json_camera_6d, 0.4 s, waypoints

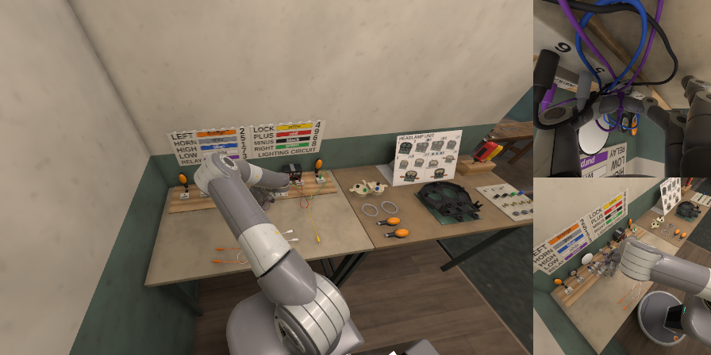R -119 99 1085, -65 28 71, -41 66 -63, 4, tips 0 -16 159, 30 95 177, 0 11 161, -30 95 176. Base. Camera 889, 0 -71 -71
{"arm": {"position": [-0.119, 0.099, 1.085], "rotation": [0.644, 0.697, 0.316, -0.406, 0.661, -0.631], "gripper": 0.004, "thumb": [0.000, -0.016, 0.159], "index": [0.030, 0.095, 0.177], "middle": [0.000, 0.011, 0.161], "ring": [-0.030, 0.095, 0.176]}, "base": [0.000, 0.000, 0.000]}

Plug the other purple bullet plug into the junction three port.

{"arm": {"position": [-0.121, 0.097, 1.083], "rotation": [0.644, 0.698, 0.313, -0.407, 0.659, -0.632], "gripper": 0.000, "thumb": [0.000, 0.001, 0.148], "index": [0.030, 0.094, 0.177], "middle": [0.000, -0.016, 0.143], "ring": [-0.030, 0.094, 0.176]}, "base": [0.000, 0.000, 0.000]}
